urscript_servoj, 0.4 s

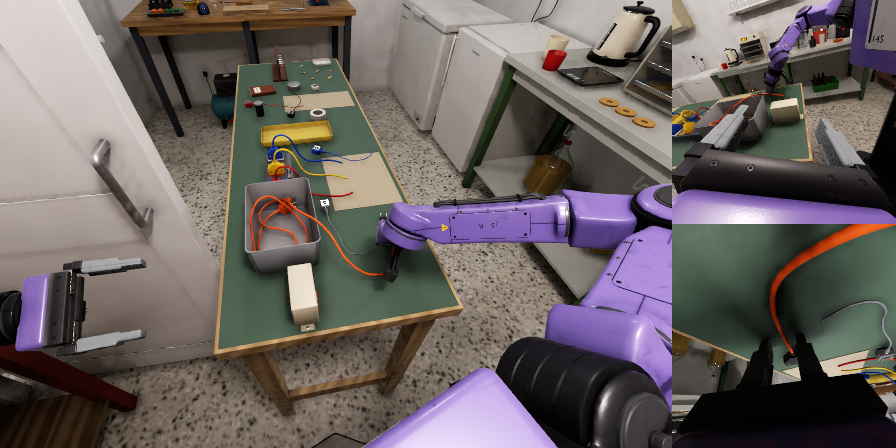R joints 128 80 32 130 24 84 -109, 456 -377 21, 43 -30 -85, 58 81 0, 34. L joints 127 56 32 105 39 -76 61, 447 127 190, -19 -97 -17, -89 24 -40, 94. Torso joints 727. Base. Camera 120 -37 591, 59 -31 -74, -47 -88 0
servoj([2.2388, 1.4031, 0.5611, 2.2750, 0.4141, 1.4638, -1.9048]) # right
rq_move(164) # right
servoj([2.2221, 0.9691, 0.5663, 1.8299, 0.6792, -1.3224, 1.0566]) # left
rq_move(0) # left
set_torso([0.727])
set_base([0.000, 0.000, 0.0000])

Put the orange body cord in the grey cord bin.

servoj([2.2183, 1.3890, 0.5552, 2.2650, 0.4069, 1.4390, -1.8764]) # right
rq_move(254) # right
servoj([2.2169, 0.9642, 0.5692, 1.8241, 0.6826, -1.3245, 1.0572]) # left
set_base([0.000, 0.000, -0.0001])
